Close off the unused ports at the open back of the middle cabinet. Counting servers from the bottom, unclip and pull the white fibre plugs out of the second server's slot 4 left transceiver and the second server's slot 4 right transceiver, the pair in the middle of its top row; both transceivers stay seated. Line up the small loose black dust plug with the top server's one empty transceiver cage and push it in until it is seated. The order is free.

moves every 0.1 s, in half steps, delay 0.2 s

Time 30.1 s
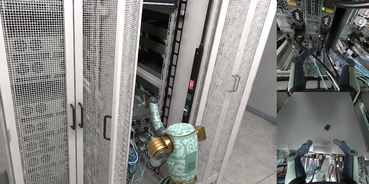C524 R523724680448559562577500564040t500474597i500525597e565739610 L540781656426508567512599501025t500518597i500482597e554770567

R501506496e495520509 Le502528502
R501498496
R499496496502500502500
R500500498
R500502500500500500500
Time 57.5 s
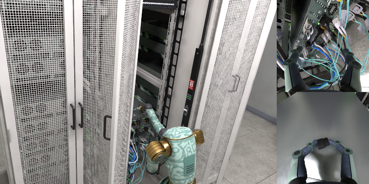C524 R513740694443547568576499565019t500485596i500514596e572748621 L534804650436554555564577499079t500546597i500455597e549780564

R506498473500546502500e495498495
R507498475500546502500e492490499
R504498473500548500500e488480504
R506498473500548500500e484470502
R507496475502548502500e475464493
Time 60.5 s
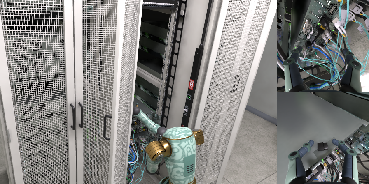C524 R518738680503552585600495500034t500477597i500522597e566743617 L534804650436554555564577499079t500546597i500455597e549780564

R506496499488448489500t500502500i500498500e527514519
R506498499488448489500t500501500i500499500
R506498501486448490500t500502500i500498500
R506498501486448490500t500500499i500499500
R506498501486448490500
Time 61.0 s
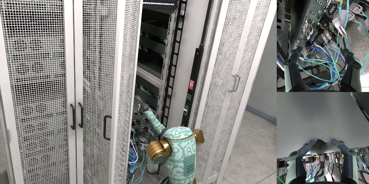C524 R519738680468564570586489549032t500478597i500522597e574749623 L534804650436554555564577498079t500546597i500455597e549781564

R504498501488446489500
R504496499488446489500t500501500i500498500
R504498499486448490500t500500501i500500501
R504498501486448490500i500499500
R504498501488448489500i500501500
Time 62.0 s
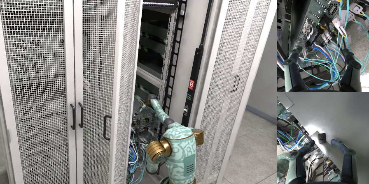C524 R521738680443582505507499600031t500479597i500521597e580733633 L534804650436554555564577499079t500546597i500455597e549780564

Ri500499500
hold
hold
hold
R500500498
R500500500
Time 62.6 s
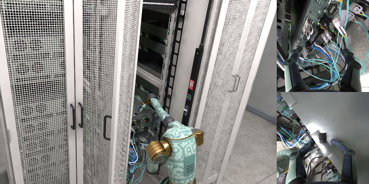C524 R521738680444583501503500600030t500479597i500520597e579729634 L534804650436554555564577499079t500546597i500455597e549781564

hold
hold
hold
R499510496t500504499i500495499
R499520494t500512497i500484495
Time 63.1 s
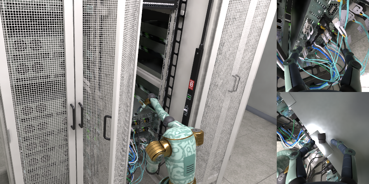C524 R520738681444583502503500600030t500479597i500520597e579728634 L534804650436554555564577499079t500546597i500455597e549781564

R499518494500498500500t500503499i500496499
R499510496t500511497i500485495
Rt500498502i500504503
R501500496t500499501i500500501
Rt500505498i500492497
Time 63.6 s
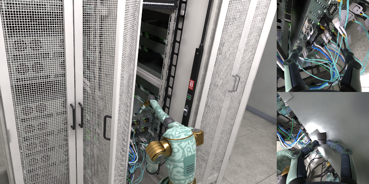C524 R520742681444583501502500600013t500487595i500511595e579731634 L534804650436554555564577499079t500546597i500455597e549780564

Rt500516493i500477488
Rt500522488i500472482
R502494498i500473482
R502488498t500521488i500472481
R501482496t500521488i500471480
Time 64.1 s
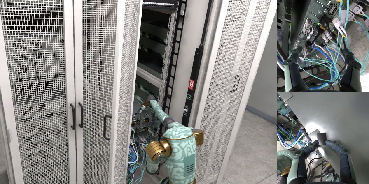C524 R520742681444583501502500600009t500489595i500509595e579731634 L534804650436554555564577498079t500546597i500455597e549781564

R501478496i500471479
R501484496t500521487i500470477
hold
Rt500522487i500469476
hold
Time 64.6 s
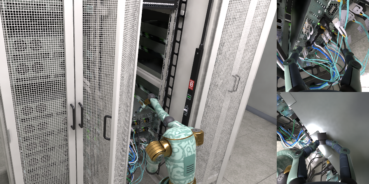C524 R520739681444583501502500600009t500490595i500509595e579729634 L534804650436554555564577499079t500546597i500455597e549780564

R501498496502502500500
R501498492500508500500
R500498486500516498500
R499496478500524498500
R498496472497532496500
R498496472497536496500
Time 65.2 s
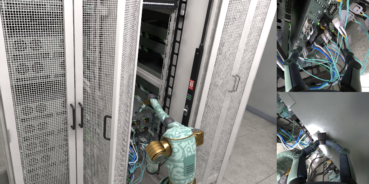C524 R520738679445583505508500600008t500490595i500509595e579731633 L534804650436554555564577498079t500546597i500455597e549781564

R496496472497536496500
R496494472497536496500
R498494474499536494500
R498496474499534494500
R496498474497534496500
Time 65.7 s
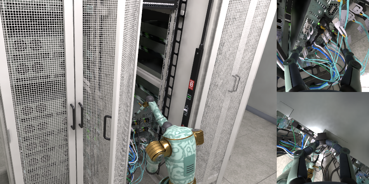C524 R519738673452585520540501591008t500490595i500509595e576739629 L534804650436554555564577499079t500546597i500455597e549781564

R496502474497536496500
R497510478497534496500
R494528487497532496500e497512490
R495544495499528496500i500469475e501520490
R498538498500516498500
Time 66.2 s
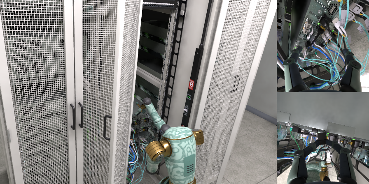C524 R518739667464588532568501573008t500490595i500509595e572742625 L534804650436554555564577499079t500546597i500455597e549780564

R500524498
hold
R500500500500500500500
R500498500
hold
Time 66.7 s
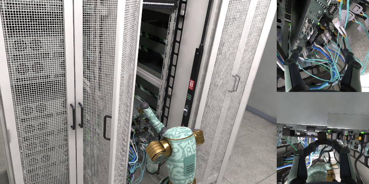C524 R518747666471589536578500563009t500490595i500509595e573746623 L534804650436554555564577499079t500546597i500455597e549780564

hold
hold
hold
hold
hold
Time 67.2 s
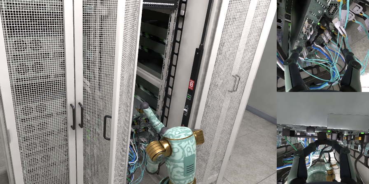C524 R518747667471589536578500563009t500489595i500509595e573746623 L534804650436554555564577499079t500546597i500455597e549780564

R498496502493502495500
R497494505486504490500
R495494505484504488500
R495494507484502488500
R497496506489502491500
R499496504494500497500
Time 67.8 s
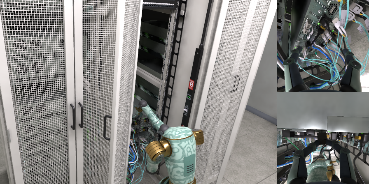C524 R517746668477593529579501561009t500489595i500509595e570740624 L534804650436554555564577499079t500546597i500455597e549780564

R498496502498500498500
hold
R502494498
R502492498
R504494499502500502500
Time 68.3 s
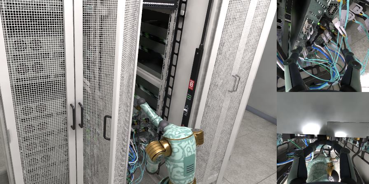C524 R516746669481595523579501561009t500489595i500509595e569733624 L534804650436554555564577499079t500546597i500455597e549780564

R504498499505500503500
R502502500507504507500
R500502498514510510500
R500504498520512513500
R500506498523512517500
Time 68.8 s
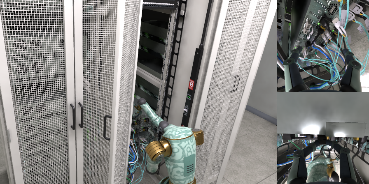C524 R516745669479594527580501560009t500489595i500509595e569735624 L534804650436554555564577499079t500546597i500455597e549780564

R498506498524510517500
R498506498522508515500
R500502500513506508500
R500500500505502503500
hold
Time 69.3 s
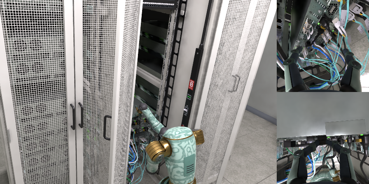C524 R515747669470583547586502552009t500489595i500509595e572747621 L534804650436554555564577499079t500546597i500455597e549780564

hold
R498500502502500500500
R497500505502500502500t500517491i500474482
R499500504502500502500t500506498i500490496
Rt500499500i500501500
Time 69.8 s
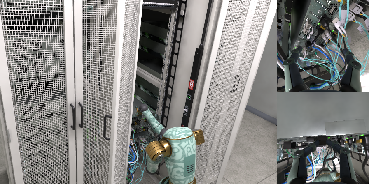C524 R515747670469581550586502551009t500489595i500509595e572748621 L534804650436554555564577499079t500546597i500455597e549780564

Rt500498500i500502500
hold
hold
R500500498t500495501i500502500
R503500492502498498500
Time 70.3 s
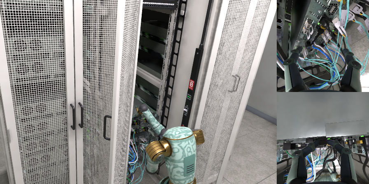C524 R515747670468580551586502551013t500488595i500512596e573749621 L534804650436554555564577499079t500546597i500455597e549780564

R508502483504494497500t500497502i500500501
R509500481t500503500i500493498
R510498483t500509497i500486495
R507498489t500499501i500502501
hold
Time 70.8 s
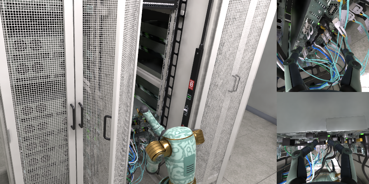C524 R516748667468580551585500553012t500488596i500510595e574752620 L534804650436554555564577499079t500546597i500455597e549780564

Rt500495502
Rt500504500i500497501
Ri500495500
R500498500t500505500i500494500
Rt500505500i500494500
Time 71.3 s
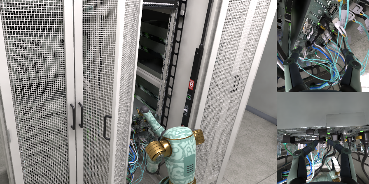C524 R517748666468580551585500553015t500487597i500512597e574752620 L534804650436554555564577499079t500546597i500455597e549780564

Rt500505500i500495500
Rt500505500i500494500
R500498500t500501500i500497499
R497498505t500508496i500487493
R493498509t500517489i500475482
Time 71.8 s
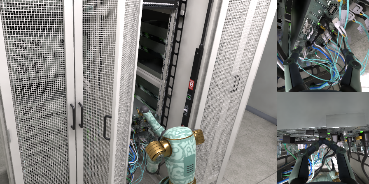C524 R517748667468580551585500553000t500495597i500504597e574752620 L534804650436554555564577499079t500546597i500455597e549780564

R493498509t500519488i500474480
R494498513t500524482i500468469
R492498517
R492496517i500468469
hold
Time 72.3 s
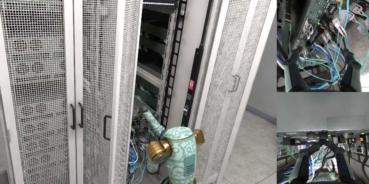C524 R516748668468580550584500554000t500497596i500502596e573750621 L534804650436554555564577499079t500546597i500455597e549780564

R499490506
hold
hold
R504490499t500522484i500471474
R509488493t500512493i500483488
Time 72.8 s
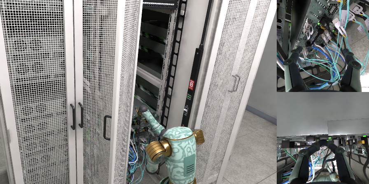C524 R515749669468581550584500554000t500497596i500501596e573750621 L534804650436554555564577499079t500546597i500455597e549780564

R514486484t500496499i500503499
R517484474t500494501i500508501e508508503
R517476474t500488501i500514501e505502503
R515464480t500494501i500509501
R510466485t500491500i500510500
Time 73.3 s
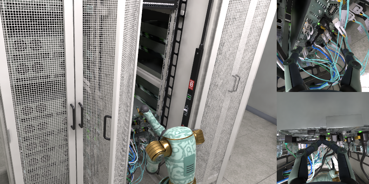C524 R517745665468580551585500553003t500492596i500506596e574751621 L534804650436554555564577499079t500546597i500455597e549780564

R506474487
Ri500505500
R502494498
hold
hold
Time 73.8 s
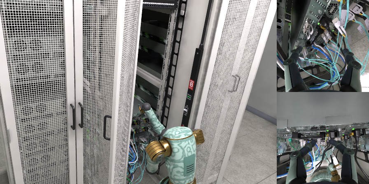C524 R519739663468580551585500553026t500481596i500518597e573750621 L534804650436554555564577499079t500546597i500455597e549780564

hold
hold
hold
hold
hold
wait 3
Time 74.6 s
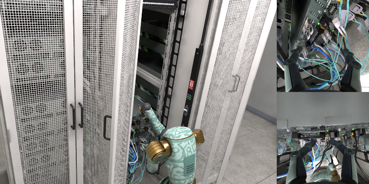C524 R519739663468580551585500553027t500481596i500518597e573749621 L534804650436554555564577499079t500546597i500455597e549780564

hold
hold
hold
hold
hold
hold
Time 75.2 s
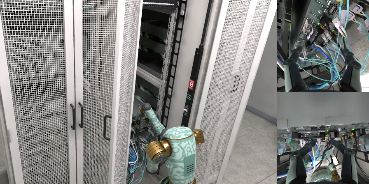C524 R519739663468580551585500553027t500481596i500518597e573749621 L534804650436554555564577499079t500546597i500455597e549780564

done
